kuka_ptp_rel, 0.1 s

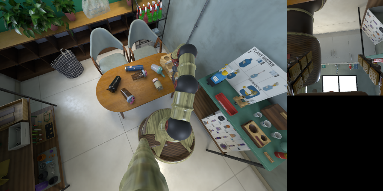R joints 17 67 13 62 -23 99 -15, 470 -249 181, -90 -12 -42, 14 -99 0, 108. Torso joints 213. Camera 36 182 1058, 35 -4 -93, -11 -99 0

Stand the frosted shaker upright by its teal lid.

PTP_REL {A1 1.27, A2 1.15, A3 -0.95, A4 -2.16, A5 4.55, A6 1.09, A7 2.68}
